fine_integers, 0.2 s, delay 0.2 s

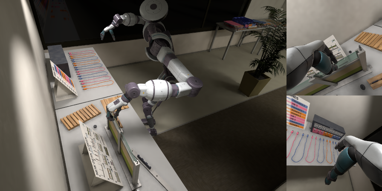R 562 -406 351, 0 0 -100, 100 0 0, 119, tips 21 -14 152, 30 130 154, 6 130 154. L 402 768 263, 4 -1 -100, -91 -41 -3, 1, tips 22 -47 152, 30 -68 154, 5 -69 154. Base. Camera 309 1618 1150, -9 -77 -63, -100 5 8
56182,-40613,35093,22210,22204,0,11900,2129,-1353,15193,2994,12962,15359,575,13028,15450,40229,76845,26275,-26247,17016,-578,136,2157,-4656,15247,2992,-6811,15433,542,-6853,15402,0,0,0

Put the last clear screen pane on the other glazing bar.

56185,-40657,35087,22210,22207,5,11900,2126,-1344,15195,2996,12954,15362,572,13019,15452,40231,76835,25417,-26239,17000,-592,14,2353,-6200,14706,2937,-5730,15026,600,-6338,15175,-1,11,-1
